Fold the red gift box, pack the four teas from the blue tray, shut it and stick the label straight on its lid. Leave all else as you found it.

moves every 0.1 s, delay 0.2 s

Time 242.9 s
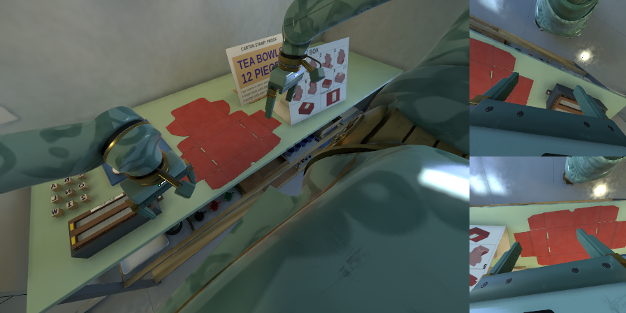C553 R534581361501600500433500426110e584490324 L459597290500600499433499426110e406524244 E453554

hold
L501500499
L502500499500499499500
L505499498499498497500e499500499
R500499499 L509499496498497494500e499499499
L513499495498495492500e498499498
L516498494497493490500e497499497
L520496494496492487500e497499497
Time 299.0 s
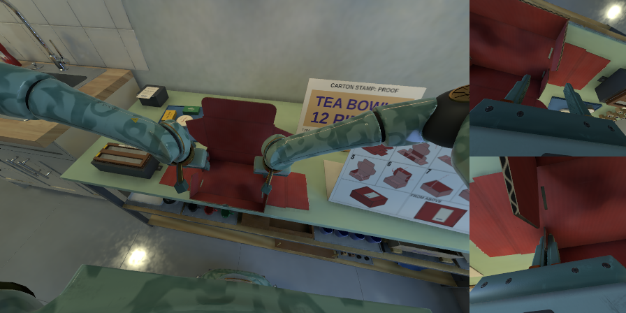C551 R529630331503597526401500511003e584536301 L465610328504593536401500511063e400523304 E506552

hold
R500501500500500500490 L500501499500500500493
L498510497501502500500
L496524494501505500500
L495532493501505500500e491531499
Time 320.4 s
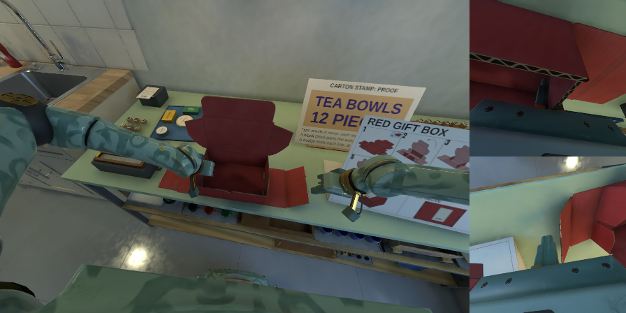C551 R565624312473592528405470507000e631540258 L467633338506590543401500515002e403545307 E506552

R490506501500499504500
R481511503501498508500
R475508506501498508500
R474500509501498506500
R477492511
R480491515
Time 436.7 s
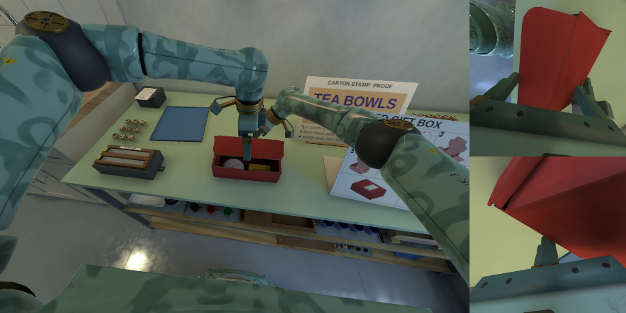C551 R517621371453588507449479417000e569553303 L508590338505600492509508599109e440521314 E506552

L498510484494500501500
L498516481495500501500
L498517482494500501500
L499511489
hold
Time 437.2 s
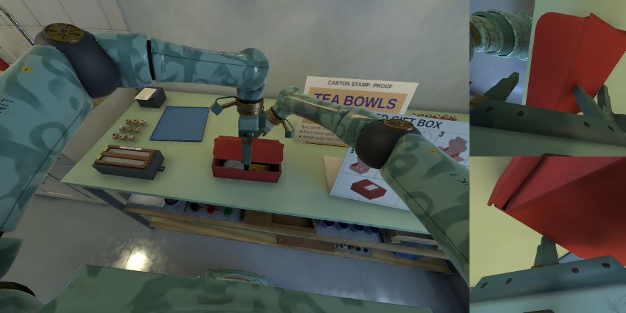C551 R517621371453588507449479417000e569553303 L507595331503598479510521597109e441525315 E506552

hold
L500501506499500500500
L501503513498500500483
L502504515500500500500
L502504512504500499488
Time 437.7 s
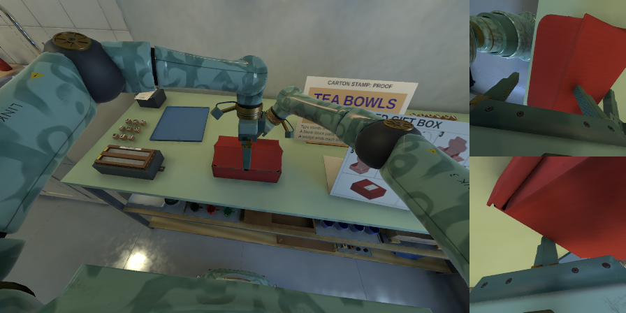C551 R517621371453588507449480417000e569554303 L507596332503597476509523597104e441526315 E506552

L501504507510500499500e494494499
L500505504516500498496e489488499
L500505502518500498500
L500505502518500498495
L500505503518500498500
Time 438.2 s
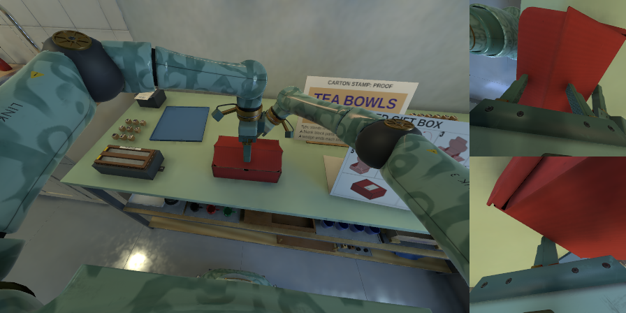C551 R517621371453588507449479417000e569553303 L508599336504600492510508599076e442526315 E506552

L500505504518500498492
L500504505519500497500
L501503506519500498483
L501503506518500498500
L501503505517500498500
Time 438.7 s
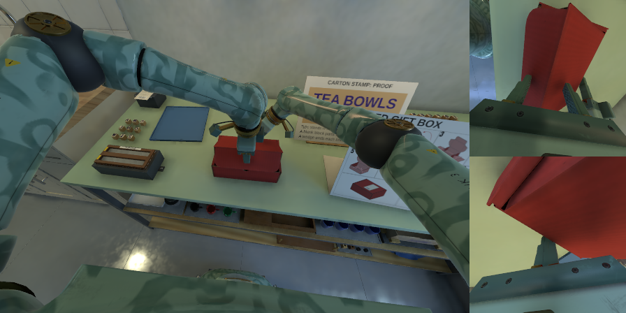C551 R517621372453588507448480417000e569553303 L508601338508597524509475596051e438521314 E506552

L501501504511500498500
hold
hold
hold
hold
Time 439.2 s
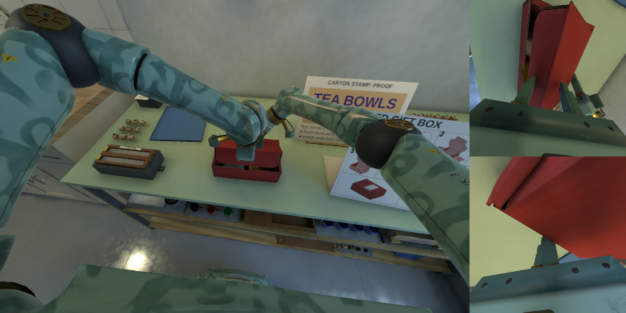C551 R517621372453588507448480417000e569553303 L508602339510591541509458590047e439519314 E506552

L500507501507501500500
L499513500512501499500
L499515499514500498500
L499514499512500498505
L499512497504500500500
L499509496495500501510
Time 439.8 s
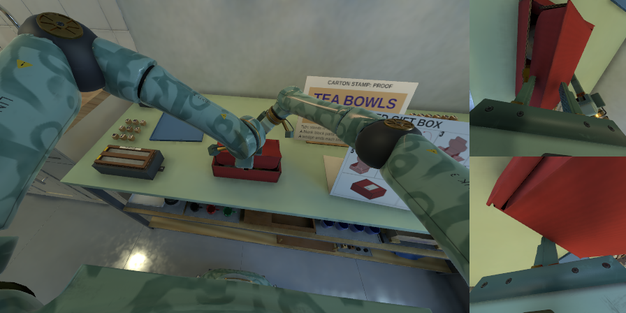C551 R517621372453588508448480417000e569553303 L508606339511585552509447584047e440522314 E506552

R500498500 L498506495488500502500
R503496502 L498505494484501503506
R512489506500502499500 L499504493483500503500
R521482508500504498500 L499504493484500502500
R527477504501506497500e526480499 L500506493487500501500
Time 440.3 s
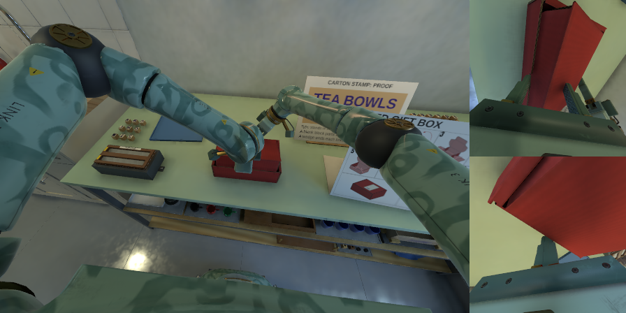C551 R518620372453588507448480417000e569553303 L508610336510591541510458590065e440524315 E506552

R530476497502506496500e538475495 L500507494491500501500
R531477491502507495500 L500509494495500501500
R531477489502507495500 L500510495497500500497
R531477488502506495500 L499510495497500500500
R529478489501505496500 L499510496497500500500
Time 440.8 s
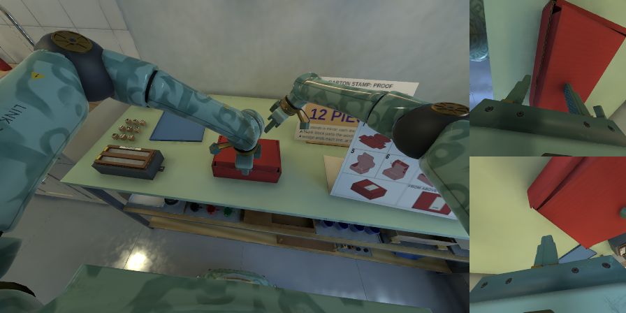C551 R533608372461591515438486423000e587541300 L507614333508597525511474596065e439527315 E506552

R523483491501505497500 L499510496497500501500
R515489494501503498500 L499509496497500501500
R507495497500501499500 L499506497
R502498499
hold
